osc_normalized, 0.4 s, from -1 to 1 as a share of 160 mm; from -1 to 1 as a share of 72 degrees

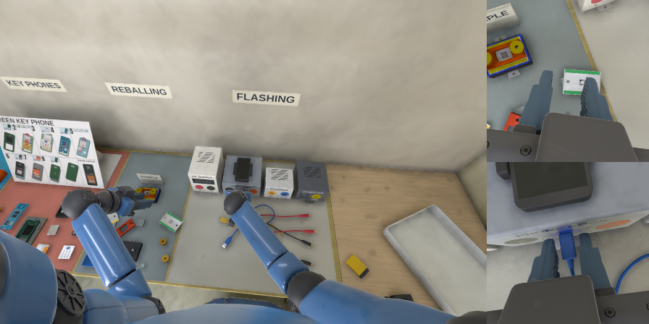R 552 59 49, 59 -1 -81, -1 -100 0, 26. L 430 379 178, 48 -28 -83, -50 -86 0, 33. Base. Camera 103 7 896, 59 5 -81, 9 -100 0

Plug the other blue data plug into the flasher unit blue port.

[-0.042, 0.004, 0.067, 0.000, 0.003, 0.010, 0.45, 0.000, 0.000, 0.000, 0.000, 0.000, 0.000, 0.29, 0.000, 0.000, 0.000]
